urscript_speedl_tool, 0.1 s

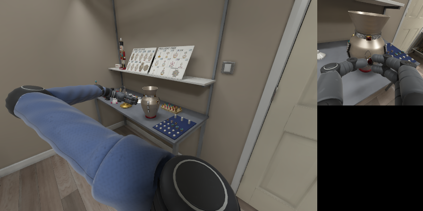R -181 361 968, 89 37 26, 29 -4 -96, 9, tips 0 -18 159, 15 12 160, -15 14 160. Base. Head -72 22. Camera 1283, 0 39 92, 100 0 0

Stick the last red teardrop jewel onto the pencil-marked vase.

speedl(in_tool([0.020, -0.022, 0.094, -0.04, 0.01, 0.02]), a=5)
rq_move(255)
set_thumb([0.000, 0.000, 0.000])
set_index([0.000, 0.000, 0.000])
set_middle([0.000, 0.000, 0.000])
set_base([0.000, 0.000, 0.00])
set_head([0.00, 0.00])
